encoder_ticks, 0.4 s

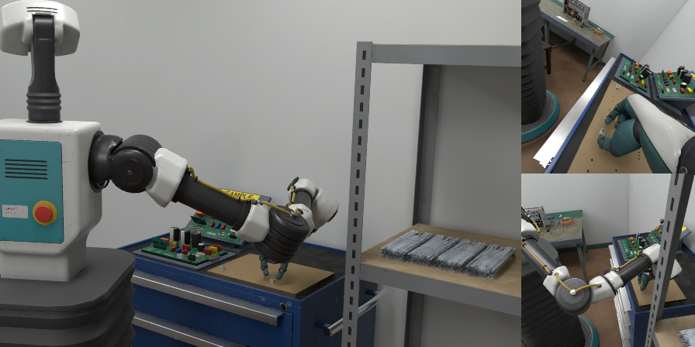R joints 10 62 87 100 -87 -58, 383 -446 29, -13 12 -98, 50 87 4, 13, tips 15 27 125, 15 66 125, 6 43 74, -10 40 66, -21 39 60. Torso joints 452. Base. Camera -1264 -537 590, 98 8 -18, 8 -100 3
2159,2755,3041,3188,1057,1393,13,15,27,125,15,66,125,6,43,74,-10,40,66,-21,39,60,452,0,0,2048

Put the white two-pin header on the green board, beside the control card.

2160,2733,3024,3166,1055,1377,0,15,37,125,16,58,126,6,43,74,-10,40,65,-21,39,60,452,0,0,2048
